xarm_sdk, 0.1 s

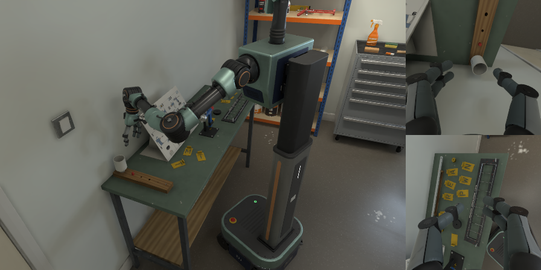R 513 -389 262, 48 -17 -86, -74 -60 -29, 33, tips 0 -26 145, 12 25 147, -12 24 147. L 445 565 218, 5 20 -98, -51 85 14, 74, tips 0 46 146, 12 -45 146, -12 -45 147. Base. Camera -615 1016 979, 62 -54 -57, -67 -74 -3
right.set_servo_cartesian([513.2, -389.4, 261.7, -161.2, -24.2, -59.0])
right.set_gripper_position(224)
right.move_thumb(0.0, -25.7, 145.1)
right.move_index(11.5, 24.7, 146.5)
right.move_middle(-11.5, 24.4, 146.8)
left.set_servo_cartesian([444.5, 564.8, 218.4, 171.8, 8.4, -149.9])
left.set_gripper_position(497)
left.move_thumb(0.0, 46.0, 145.9)
left.move_index(11.5, -45.0, 146.4)
left.move_middle(-11.5, -44.8, 147.0)
base.move(0.0, 0.0, 0.0)

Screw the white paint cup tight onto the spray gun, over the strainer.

right.set_servo_cartesian([513.6, -389.1, 261.6, -161.2, -24.2, -59.0])
right.set_gripper_position(227)
right.move_thumb(0.0, -25.8, 145.1)
right.move_index(11.5, 25.1, 146.7)
right.move_middle(-11.5, 24.7, 146.1)
left.set_servo_cartesian([453.5, 608.4, 201.0, 173.6, 4.9, -141.7])
left.set_gripper_position(499)
left.move_thumb(0.0, 46.3, 145.9)
left.move_index(11.5, -44.6, 147.1)
left.move_middle(-11.5, -45.1, 147.0)
base.move(0.0, -0.1, 0.0)
